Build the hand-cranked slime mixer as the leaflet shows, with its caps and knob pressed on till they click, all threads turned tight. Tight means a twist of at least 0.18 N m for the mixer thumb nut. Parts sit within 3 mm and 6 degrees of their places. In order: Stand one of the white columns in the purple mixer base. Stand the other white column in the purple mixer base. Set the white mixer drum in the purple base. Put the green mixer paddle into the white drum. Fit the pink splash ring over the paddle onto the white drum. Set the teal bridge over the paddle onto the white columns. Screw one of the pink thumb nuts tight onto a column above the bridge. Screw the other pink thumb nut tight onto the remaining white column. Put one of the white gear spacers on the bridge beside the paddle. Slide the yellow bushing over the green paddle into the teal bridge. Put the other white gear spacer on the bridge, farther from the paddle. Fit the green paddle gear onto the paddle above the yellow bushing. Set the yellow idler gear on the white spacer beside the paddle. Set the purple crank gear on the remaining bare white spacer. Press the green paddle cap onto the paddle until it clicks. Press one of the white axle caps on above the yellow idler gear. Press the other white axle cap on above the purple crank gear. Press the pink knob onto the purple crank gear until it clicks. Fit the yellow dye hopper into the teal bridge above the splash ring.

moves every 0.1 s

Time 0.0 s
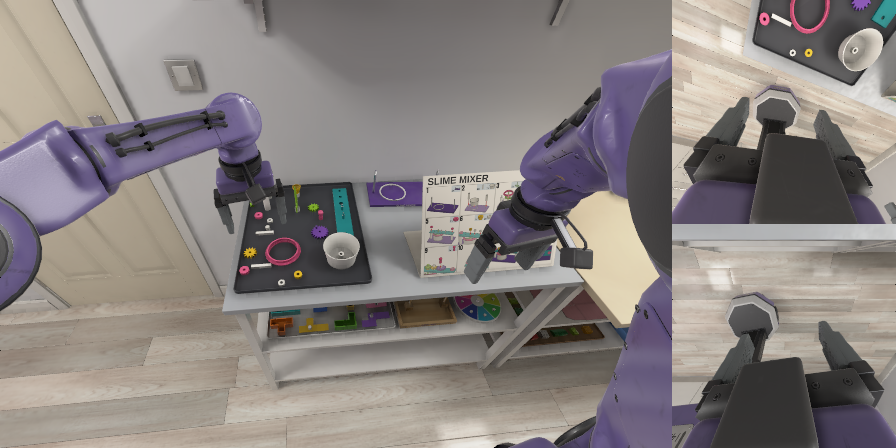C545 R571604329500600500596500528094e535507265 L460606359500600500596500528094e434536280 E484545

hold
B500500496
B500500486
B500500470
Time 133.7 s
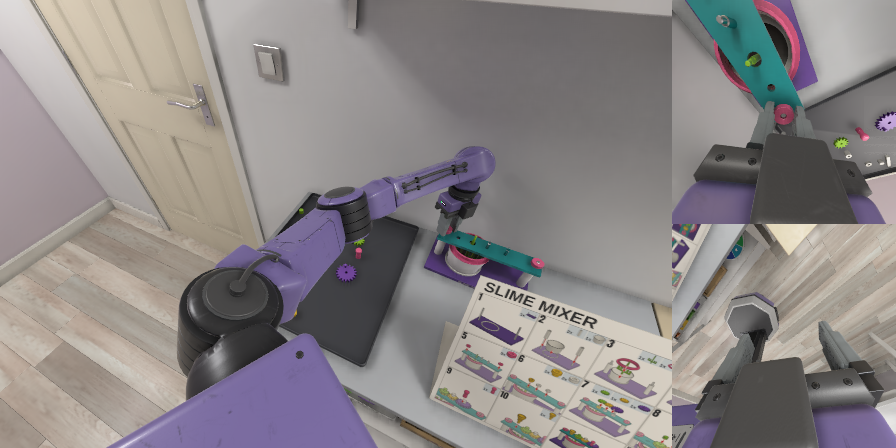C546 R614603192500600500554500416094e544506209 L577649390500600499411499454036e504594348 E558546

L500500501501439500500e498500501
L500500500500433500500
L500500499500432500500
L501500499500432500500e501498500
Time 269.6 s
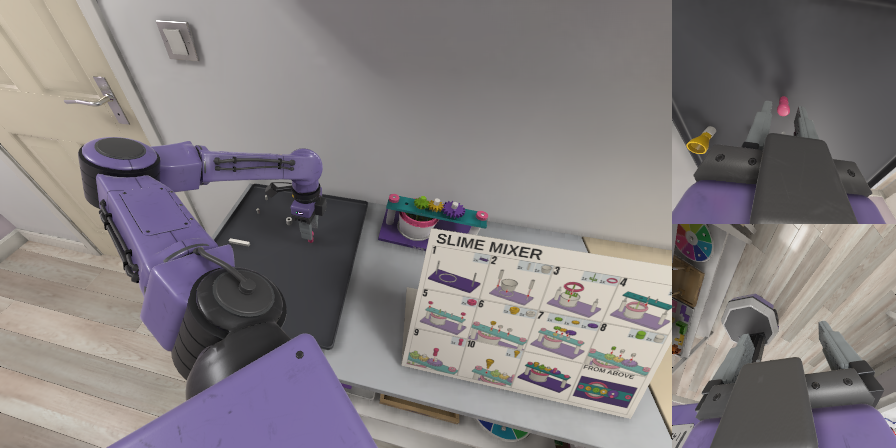C546 R614603192500600500554500416094e543506209 L482651388500600500470500404035e422564338 E558546

L500513500
hold
hold
L500500499500500500465
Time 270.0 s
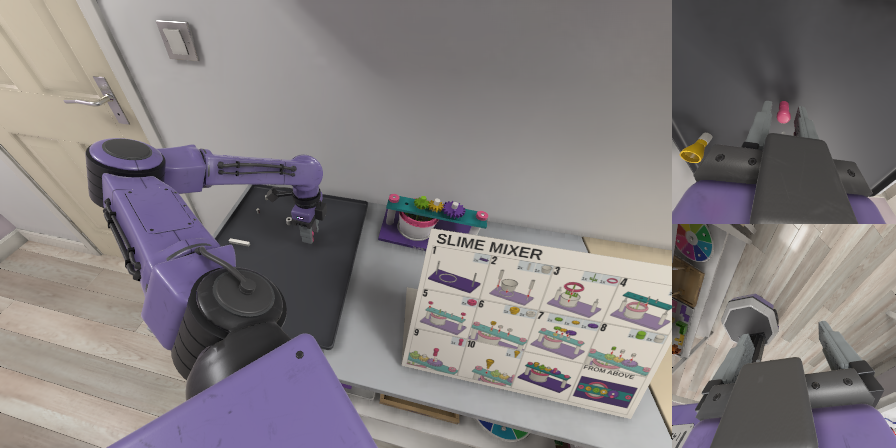C546 R614603192500600500554500416094e543506209 L482654388500600500470500405035e423565339 E558546

hold
hold
hold
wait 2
L501491500
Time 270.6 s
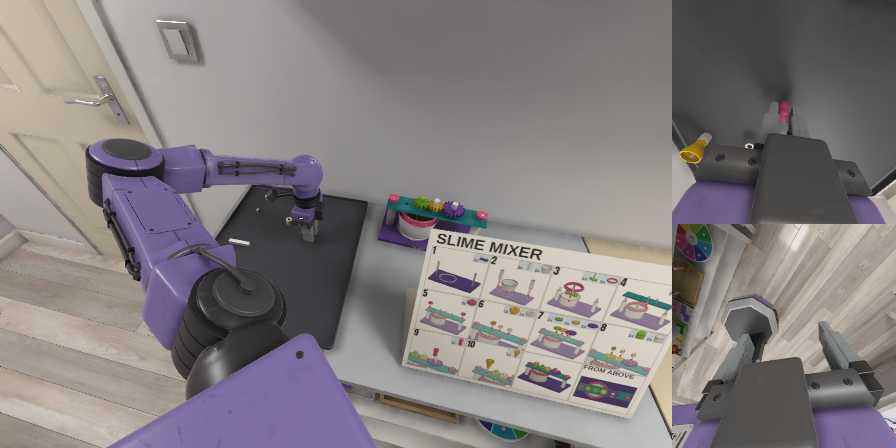C546 R614603192500600500554500416094e543506209 L482654388500600500470500405017e423565339 E558546

L505483500
L520474500
L537471500
L552471500
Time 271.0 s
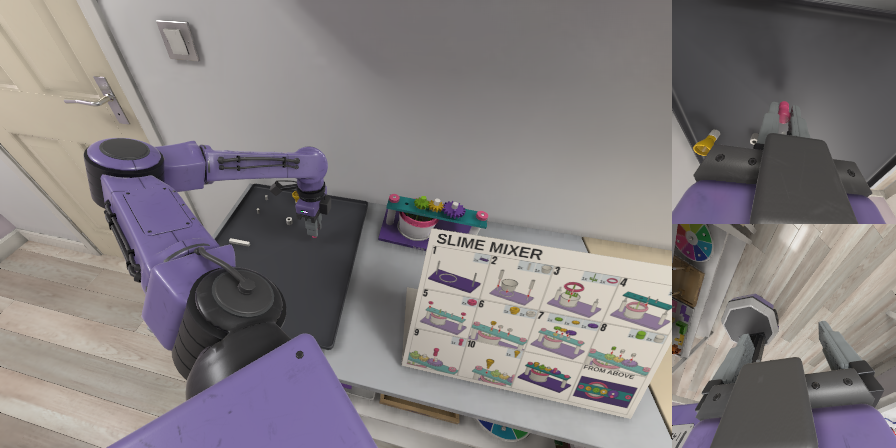C546 R614603192500600500554500416094e544506209 L487647388500600500470500405017e424565340 E558546

L561472500
L564472500
L565471500
L564471500
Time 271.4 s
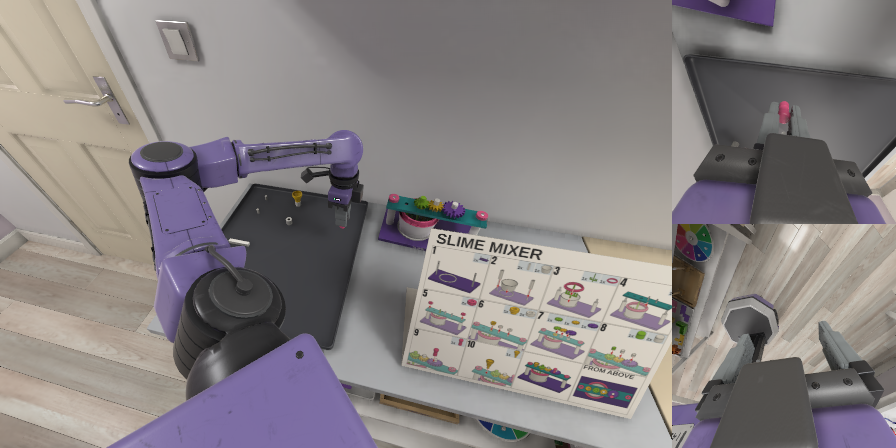C546 R614603192500600500554500416094e543506209 L504639388500600500470500405017e434572348 E558546

L564472499
L565472499
L565472499e558518518
L565472500e561516514
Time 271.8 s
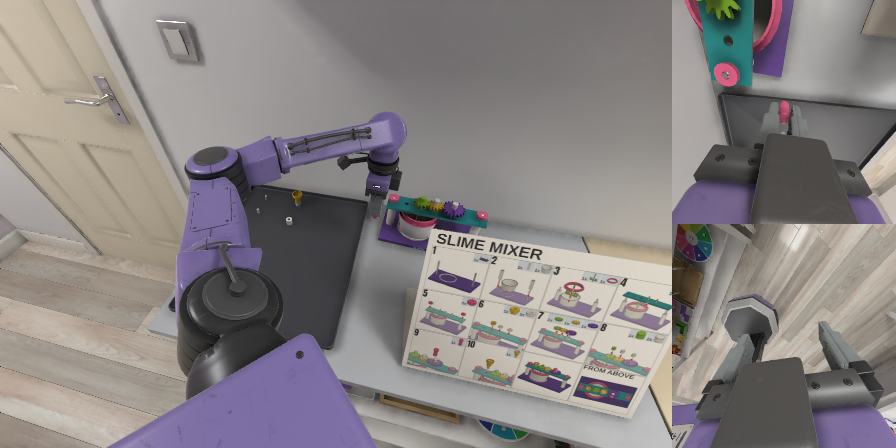C546 R614603192500600500554500416094e543506209 L528629388500600500470500405017e451578355 E558546

L564472499
L564472500
L565472499
L566475500
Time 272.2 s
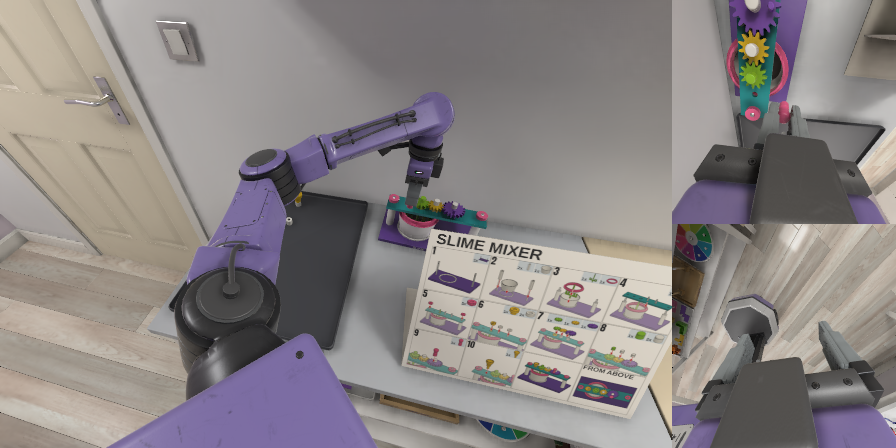C546 R614603192500600500554500416094e543506209 L550620388500600499470499405017e473581358 E558546

L566479499e571493490
L564486500
L557495500
L540507500
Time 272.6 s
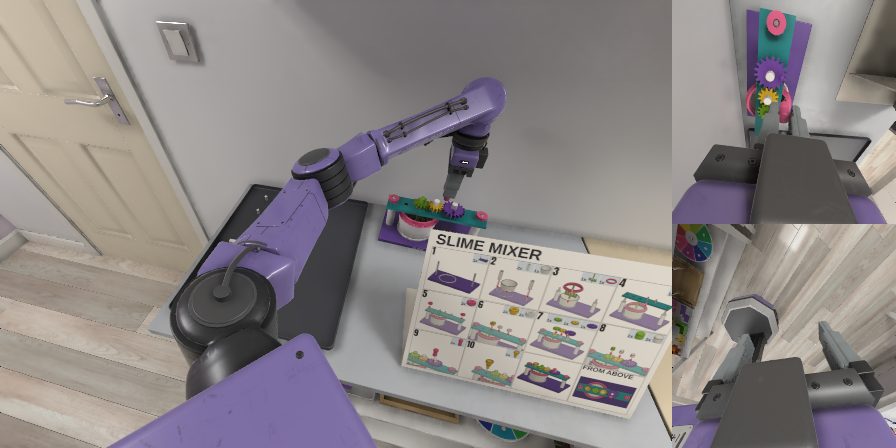C546 R614603192500600500554500416094e543506209 L571614388499600499470499405017e497578354 E558546

L521515500
L506515501
hold
L499503501
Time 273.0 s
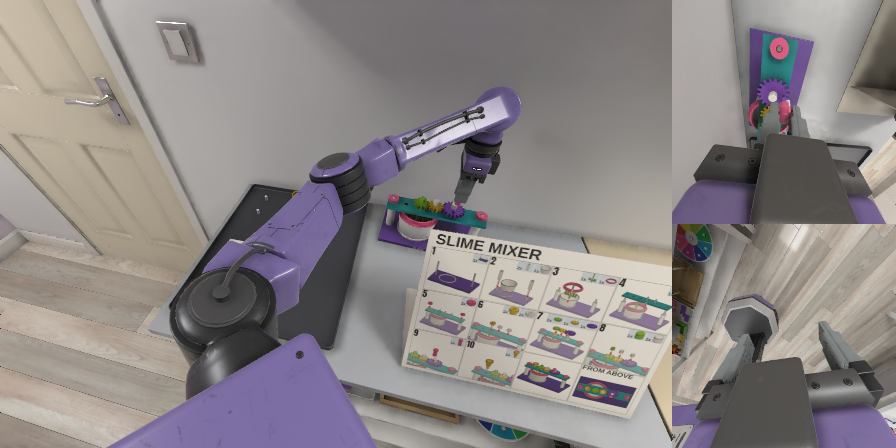C546 R614603192500600500554500416094e544506209 L576618388500600500470500405017e502579352 E558546

hold
L501500500500499500500
L500500500
hold
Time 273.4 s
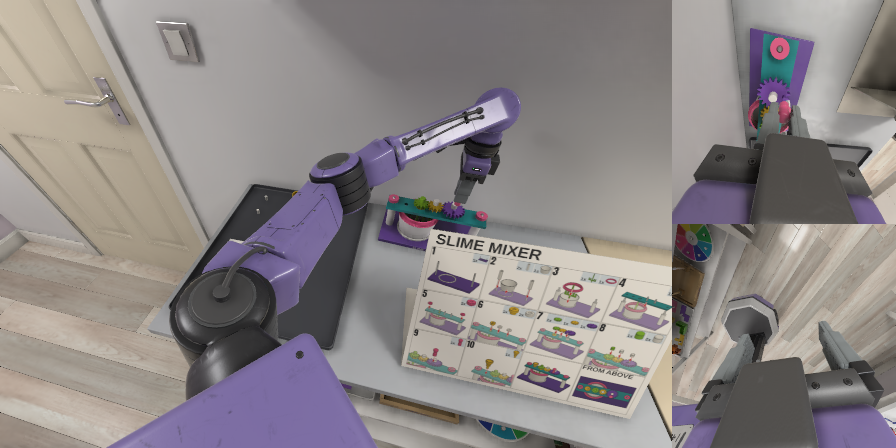C546 R614604192500600500554500416094e543506209 L576618388500600500470500405017e502579352 E558546

hold
L500508500501500500500
L500515500
L500518500e497511500
